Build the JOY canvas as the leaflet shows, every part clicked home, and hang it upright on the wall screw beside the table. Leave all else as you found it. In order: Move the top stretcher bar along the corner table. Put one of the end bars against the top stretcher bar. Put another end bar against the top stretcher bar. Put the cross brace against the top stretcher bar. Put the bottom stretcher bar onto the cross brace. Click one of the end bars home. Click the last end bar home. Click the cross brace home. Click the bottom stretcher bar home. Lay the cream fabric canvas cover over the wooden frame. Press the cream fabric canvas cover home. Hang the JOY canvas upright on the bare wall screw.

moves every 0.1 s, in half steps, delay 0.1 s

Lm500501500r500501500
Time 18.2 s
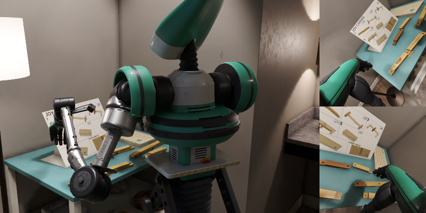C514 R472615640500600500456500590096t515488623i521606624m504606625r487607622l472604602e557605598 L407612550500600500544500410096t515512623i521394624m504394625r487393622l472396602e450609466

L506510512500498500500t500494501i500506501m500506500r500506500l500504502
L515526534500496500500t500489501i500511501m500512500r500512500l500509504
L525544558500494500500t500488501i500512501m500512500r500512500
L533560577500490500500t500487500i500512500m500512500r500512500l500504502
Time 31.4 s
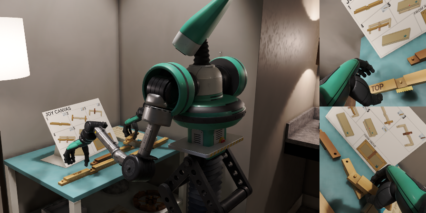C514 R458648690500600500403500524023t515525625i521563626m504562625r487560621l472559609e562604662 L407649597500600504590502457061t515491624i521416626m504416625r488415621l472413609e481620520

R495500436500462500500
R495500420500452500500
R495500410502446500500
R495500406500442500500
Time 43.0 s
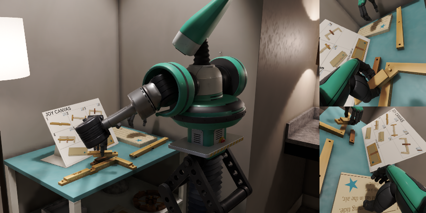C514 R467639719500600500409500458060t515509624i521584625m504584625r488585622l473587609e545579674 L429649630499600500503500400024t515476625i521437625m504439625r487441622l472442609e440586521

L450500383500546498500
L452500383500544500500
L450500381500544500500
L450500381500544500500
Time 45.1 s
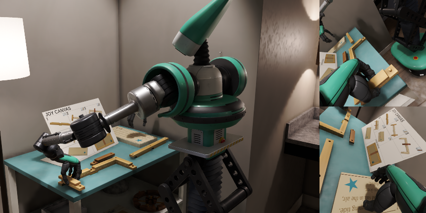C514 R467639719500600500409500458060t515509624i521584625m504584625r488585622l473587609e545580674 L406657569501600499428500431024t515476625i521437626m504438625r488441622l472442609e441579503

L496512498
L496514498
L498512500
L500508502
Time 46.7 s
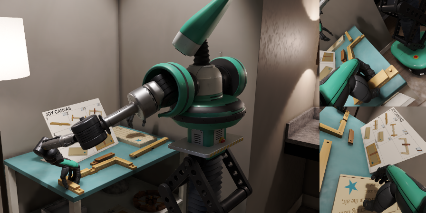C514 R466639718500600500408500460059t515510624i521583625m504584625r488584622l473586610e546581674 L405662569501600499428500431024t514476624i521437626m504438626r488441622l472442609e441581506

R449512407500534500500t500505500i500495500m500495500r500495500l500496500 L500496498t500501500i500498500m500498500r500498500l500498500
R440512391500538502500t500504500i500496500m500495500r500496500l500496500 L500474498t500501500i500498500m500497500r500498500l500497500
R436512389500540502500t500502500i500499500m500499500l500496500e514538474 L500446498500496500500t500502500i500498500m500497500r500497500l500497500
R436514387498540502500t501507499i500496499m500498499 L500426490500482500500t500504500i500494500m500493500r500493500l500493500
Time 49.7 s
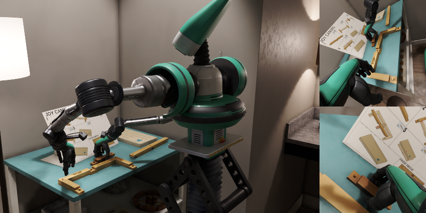C514 R425662644500600500414500551042t515518625i521575626m504576625r488576622l473578610e530600643 L407637555500600500500500400060t515491624i521416625m504415626r488415621l472413609e452547478

Rt500505499i500493499m500495500r500495500l500496500
Rt500505500i500494500m500495500r500495500l500496500
Rm500495500r500495500l500496500
Rt500499500i500501500m500495500r500495500l500496500
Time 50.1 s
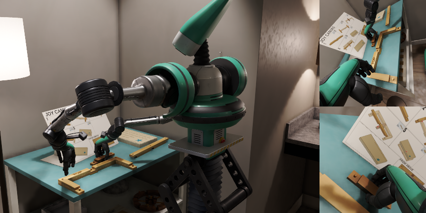C514 R425662644500600500414500551028t515525624i521566625m504569625r488570622l473574610e531600643 L407637555500600500500500400060t515491624i521416625m504415626r488415621l472413609e452547478

Rm500495500r500494500l500495500
Rm500495500r500494500l500495500
Rt500507499i500496499m500500499l500492500
Rt501514497i500493498
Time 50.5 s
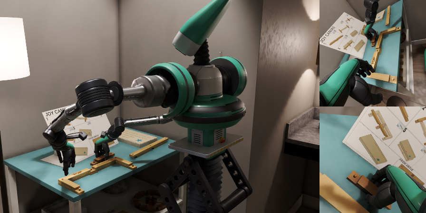C514 R425662644500600500414500551027t515523625i521567626m504563626r488562622l473567610e530600643 L407637555500600500500500400060t515491624i521416625m504415626r488415621l472413609e452547478

Rt501518496i500491498m500499499r500498499
Rm500497499r500497499
Rt500515496i500491498
hold
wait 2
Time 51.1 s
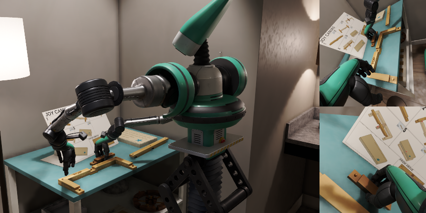C514 R425662644500600500414500551024t516526624i521565626m504564625r487561622l473561610e531600643 L407637555500600500500500400060t515491624i521416625m504415626r488415621l472413609e452547478

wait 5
R500474498
R500448496500498500500
R502432484500484500500
R503440468500468500500
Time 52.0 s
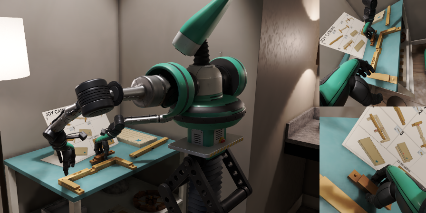C514 R425657643500600500414500550024t516526624i521565626m504564625r487561622l473561610e531600644 L407637555500600500500500400060t515491624i521416625m504415626r488415621l472413609e452547478

R505462452500454500500
R507484444500446500500t499514496r501496498
R507498442500442500500
R505500442498442500500
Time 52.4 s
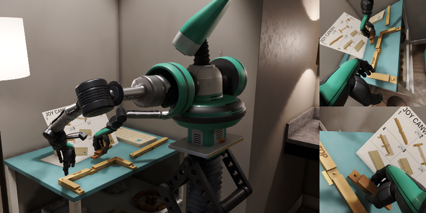C514 R426648636500600501404499528024t516526624i521565626m504564625r487561622l473561610e534600648 L407637555500600500500500400060t515491624i521416625m504415626r488415621l472413609e452547478

R505500442498442500500r500498499e496488510
R505500442500442500500e490486508
R507500442500442500500
R507500442498442500500
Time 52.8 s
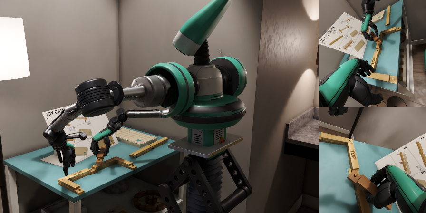C514 R427648623499600501402499482024t515526624i521565626m504564625r488561622l473561610e533598650 L407637556500600500500500400060t515491624i521416625m504415626r488415621l472413609e452547478

R505498442498442500500
R505500442498442500500
R505500440500442500500
R505500442500444500500e466478479
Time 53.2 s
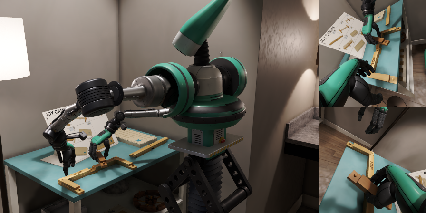C514 R429649611499600500417499444024t515526624i521565626m504564625r487561622l473561610e529596648 L407637556500600500500500400060t515491624i521416625m504415626r488415621l472413609e452547478

R505510450500450500500e464472481
R503522462498460500500e468472481
R504536476498476500500e476482482
R502540490500490500500e486492486
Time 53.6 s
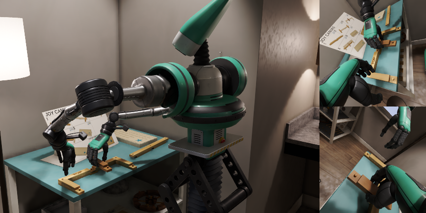C514 R430651600499600500442499418024t515526624i521565626m504564625r487561622l473561610e522591643 L407637555500600500500500400060t515491624i521416625m504415626r488415621l472413609e452547478

R502528500e494498492
hold
hold
hold
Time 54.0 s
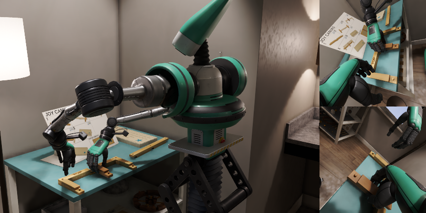C514 R430657599499600500446499416024t515526624i521565626m504564625r487561622l473561610e520590641 L407637555500600500500500400060t515491624i521416625m504415626r488415621l472413609e452547478

R502502500496498500500
R502506498496496496500e492494492
R498506498506496488500
R494504498518498484500
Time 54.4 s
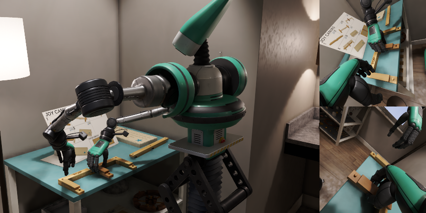C514 R431658599501600498447499415024t515526624i521565626m504564625r487561622l473561610e520590641 L407637556500600500500500400060t515491624i521416625m504415626r488415621l472413609e452547478

R494504498516500488500
R498506498508500494500
R500504500i499490497
R500502500
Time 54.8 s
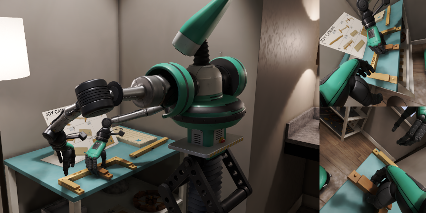C514 R430659599508599507448510415024t515526624i521565625m504564625r487561622l473561610e515586634 L407637555500600500500500400060t515491624i521416625m504415626r488415621l472413609e452547478

R498502496498500502500
R496502496494500506500
R498502500488500510500e514510522
R502504506484500514500
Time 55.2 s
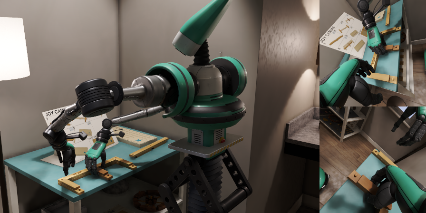C514 R429659598506600504448507415024t515526624i520565625m504564625r487561621l473561610e515586634 L407637555500600500500500400060t515491624i521416625m504415626r488415621l472413609e452547478

R502504508488500510500e516508526
R502502508e504498510
R500502504e498494502
R502508502e500500498
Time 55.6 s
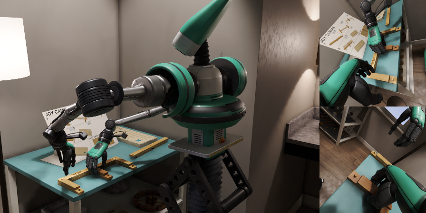C514 R429660599500600498448498415023t515526624i520565625m504564625r487562621l473561610e517588639 L407637556500600500500500400060t515491624i521416625m504415626r488415621l472413609e452547478

R502510498
R502506500
hold
hold
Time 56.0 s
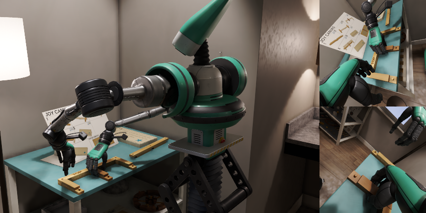C514 R430662599500600498448498415023t515526624i520565625m504564625r487562621l473561610e517588638 L407637555500600500500500400060t515491624i521416625m504415626r488415621l472413609e452547478

hold
Rt500507499i500495499m500499500r500499500
Rt501500500i500500501m500499500r500499500
Rt500499500i500501500m500501500r500501500l500501500
Rt500499500i500502500m500502500r500502500l500502500
Rt500498500m500503500r500503500l500503500
Rt500498500i500503500m500503500r500503500l500504500
Rt500493500i500509500m500509500r500510500l500510500
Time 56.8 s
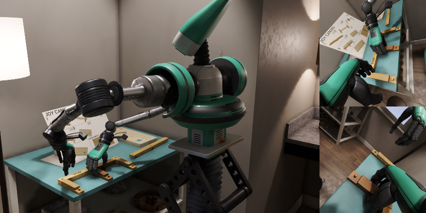C514 R430662599500600498448498415029t514523624i520567626m504567625r487565622l473564610e517588638 L407637555500600500500500400060t515491624i521416625m504415626r488415621l472413609e452547478

Rt500488500i500514500m500514500r500517500l499516501
Rt501488500i500514500m500515500r500515500l499518500
Ri501508499m500509500r500510500l501513499
Rr500505500l501507499
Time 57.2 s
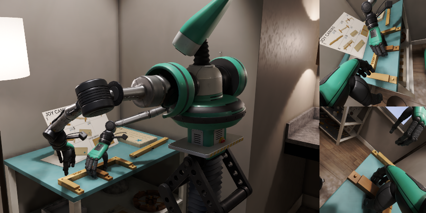C514 R430662599500600498448498415056t515511624i520583626m504582625r487581622l472583610e517588638 L407637555500600500500500400060t515491624i521416625m504415626r488415621l472413609e452547478

Rt500499500
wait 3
R500500500
R500486500
R500458500
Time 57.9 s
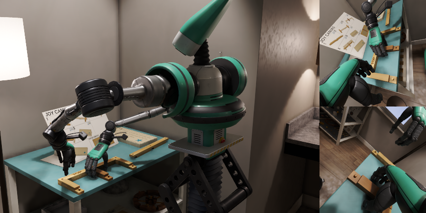C514 R430662599500600498448498415060t515509624i521584625m504584625r487585622l473587609e517588638 L407637555500600500500500400060t515491624i521416625m504415626r488415621l472413609e452547478

R502434518500504500500 L508500514500496500500
R509424548500508500500 L523502538500492500500
R517432582500514500500 L541506567500488500500
R524450606498520500500e547478583 L555508591500482500500
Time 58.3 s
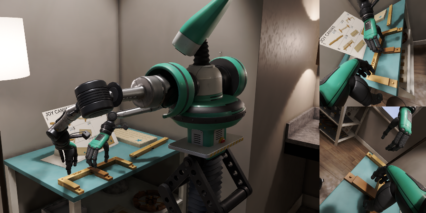C514 R431649605500600498445498417060t515509624i521584625m504584625r487585622l473587609e520585647 L410637560500600500504500400060t515491624i521416625m504415626r488415621l472413609e452547478

R526466620500522500500e551480575 L566508605500480500500
R526472624500522500500e553482565 L570508611500478500500
R524470622500522498500 L570508613500478500500e477580542
R526470622500522498500 L568508613502476502500e479590554
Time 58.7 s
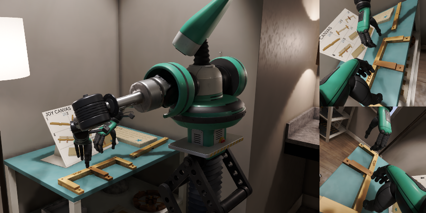C514 R435642626499600498434498425060t515509624i521584625m504584625r487585622l473587609e530581663 L421639579501600499515499401060t515491624i521416625m504415626r488415621l472413609e449558482

R526468622500522500500 L566508613502476502500e483600568
R526470622500524500500 L568510613500476502500e491608582
R526470622502524498500 L568510615500476502500e498608598
R526470622502522498500 L570510613500476502500
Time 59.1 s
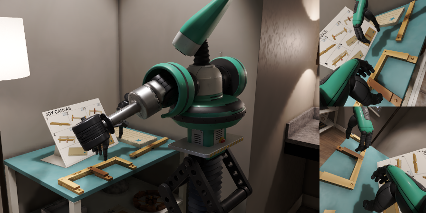C514 R440635654499600498421498439060t515509624i521584625m504584625r487585622l473587609e540577672 L437641605500600500534500406060t515491624i521416625m504415626r488415621l472413609e445578496

R526472622502522500500 L570512611500476500500
R526470622500522500500 L568510613500476500500
R526470622500522498500 L570512613500478502500
R526470622502522498500 L570512613500478502500
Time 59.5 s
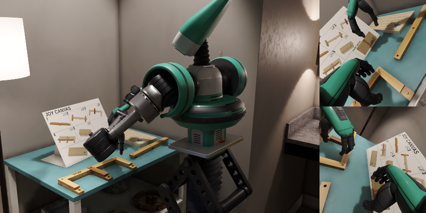C514 R445629679499600499412499452060t515509624i521584625m504584625r487585622l473587609e546574677 L450643629501600500549500413060t515491624i521416625m504415626r488415621l472413609e448598519

R524470622502524500500e500472508 L570512611500478500500e550534631
R524470622502524500500 L570512611500476500500e554520629
R524470614502522500500 L570512611500476502500e562508629
R522476600502518498500 L570514611500478502500
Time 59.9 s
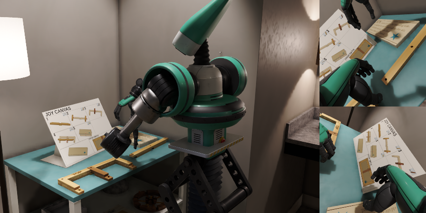C514 R450623705499600499406499467060t515509624i521584625m504584625r487585622l473587609e547569679 L464645652500600500563500422060t515491624i521416625m504415626r488415621l472413609e457606547

R517478582502514500500 L566512605500480500500
R513484564502512500500 L559514593500482500500e556464607
R509488542502508500500 L549510577500484500500e535448591
R502494518 L535508559500486502500e527448574
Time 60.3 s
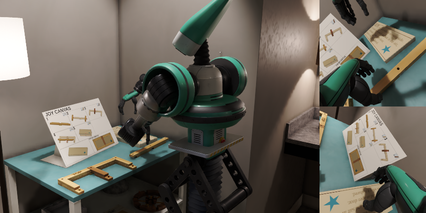C514 R453620720499600500403499476060t515509624i521584625m504584625r487585622l473587609e540564677 L476648671500600500572500431060t515491624i521416625m504415626r488415621l472413609e471603571

L521508538500490500500e523466548
R500500500 L508504516
hold
hold
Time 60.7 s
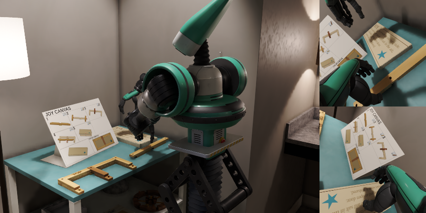C514 R453619722499600500403500477060t515509624i521584625m504584625r487585622l473587609e538563675 L481649681500600500577500436060t515491624i521416625m504415626r488415621l472413609e475595582

hold
L498530500t500495500i500505500m500505500r500505500l500505500e498494504
L498560502e500490508
L496566500t500495500i500505500m500505500r500505500l500505500e502488510
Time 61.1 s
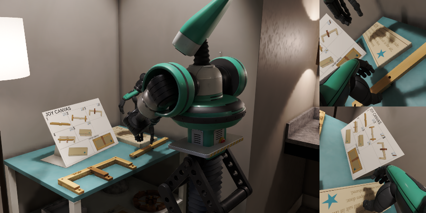C514 R453619722500600500403500477060t515509624i521584625m504584625r487585622l473587609e538563675 L481653680500600500577500436055t515488624i521418625m504418626r488418621l472416609e475595582

L498552500t500496500i500505500m500506500r500505500l500505500e504490508
L498532500t500496500i500505500m500506500r500505500l500505500e502492506
L500518500t500496500i500505500m500506500r500505500l500505500e500494504
Lt500496500i500505500m500506500r500505500l500505500e498496502
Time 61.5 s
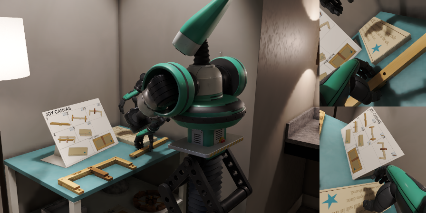C514 R453619722500600500403500477060t515509624i521584625m504584625r487585622l473587609e538563675 L480662681500600500577500436045t515484624i521424625m504425626r488423621l472422609e476593584

Lt500496500i500504500m500506500r500505500l500505500
Lt500496500i500504500m500506500r500504500l500505500
Lt500496500i500504500m500506500r500504500l500505500
Lt500496500i500504500m500506500r500504500l500505500
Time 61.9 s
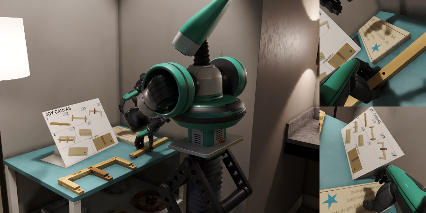C514 R453619722500600500403500477060t515509624i521584625m504584625r487585622l473587609e538563675 L480663681500600500577500436032t515478624i521430625m504433626r488430621l472429609e476592585

Lt500495500i500504500m500506499r500504500l500505500
Lt499500500i500504500m500506499r500504500l500505500
Li500504500m500501499r500504500l500505500
Li500504500r500504500l500505500
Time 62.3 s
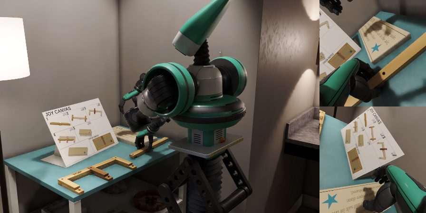C514 R453619722500600500403500477060t515509624i521584625m504584625r487585622l473587609e538563675 L480663681500600500577500436026t515477625i521435625m504438626r488435621l472436609e476592585

Li500505500r500504500l501505500
Lt501487498i500504499m500504499r500505500l501502500
Lt502476494i499509497m500507498r500504500
Lt503469489i499513494m500508497
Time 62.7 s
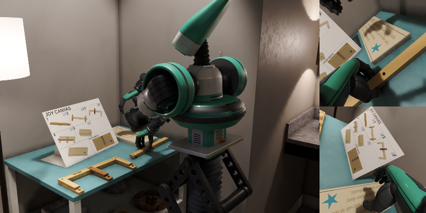C514 R453619722500600500403500477060t515509624i521584625m504584625r487585622l473587609e538563675 L480663681500600500577500436024t515477625i521437626m504438625r488440622l473441609e476592585

Lt502470490i499514495r500504498
L500496498i500516494m501510496r500505498l500502500
L500470498i500517494m501511496
L496442492r501504499
